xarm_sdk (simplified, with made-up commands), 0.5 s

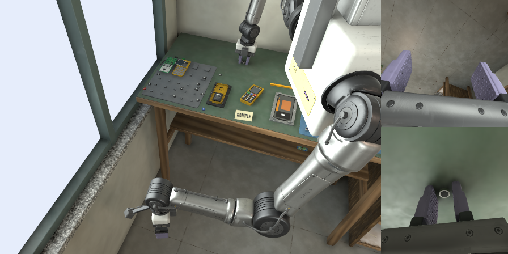R 104 -612 874, 0 0 -100, -93 36 0, 25. L 499 202 815, 0 0 -100, 0 -100 0, 94. Base. Camera 433 661 1787, -3 -67 -74, -100 4 1
right.set_servo_cartesian([104.2, -612.3, 873.7, -179.9, -0.2, -111.0])
right.set_gripper_position(230)
left.set_servo_cartesian([498.8, 202.3, 814.8, -180.0, 0.0, 0.0])
left.set_gripper_position(850)
base.move(0.0, 0.0, 0.0)

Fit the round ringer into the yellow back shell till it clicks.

right.set_gripper_position(94)
base.move(-0.1, -0.2, 0.0)
